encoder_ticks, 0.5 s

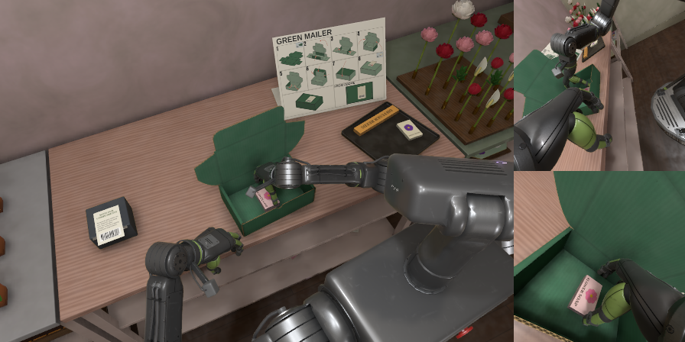R joints 55 8 -66 94 20 -95 66, 508 34 875, 0 -1 -100, 100 0 0, 85, tips 15 -3 125, 24 97 126, 7 97 125, -10 42 62, -22 40 57. L joints 6 56 9 129 95 -89 -30, 324 249 959, 1 -8 -100, -34 94 -7, 50, tips 15 -14 124, 24 -79 125, 7 -79 125, -10 -41 66, -21 -39 59. Torso joints 408. Base. Camera -51 309 1806, 55 -24 -80, -47 -88 -6
2677,2140,1298,3122,2272,967,2795,85,15,-3,125,24,97,126,7,97,125,-10,42,62,-22,40,57,2120,2683,2155,3518,3129,1039,1703,50,15,-14,124,24,-79,125,7,-79,125,-10,-41,66,-21,-39,59,408,0,0,2048

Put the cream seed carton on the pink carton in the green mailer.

2741,2271,1339,3269,2392,899,2792,86,15,-4,124,24,97,126,7,98,125,-10,41,66,-22,40,58,2122,2684,2155,3519,3130,1039,1705,50,15,-14,124,23,-79,125,7,-79,125,-10,-41,66,-22,-39,59,407,0,0,2048
